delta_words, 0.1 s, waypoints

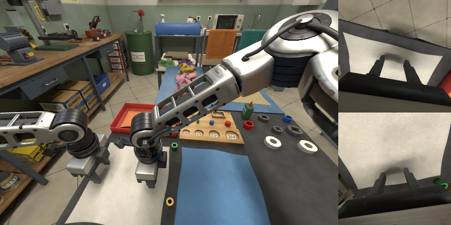R -51 413 191, 0 100 0, 8 0 100, 49. L -220 413 206, 0 100 0, 9 0 100, 51. Base. Head 0 39. Camera 438, 0 63 78, 100 0 0

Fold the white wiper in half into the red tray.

R down 5 tipaway 0 L down 5 tipaway 0 B501500500 E501500
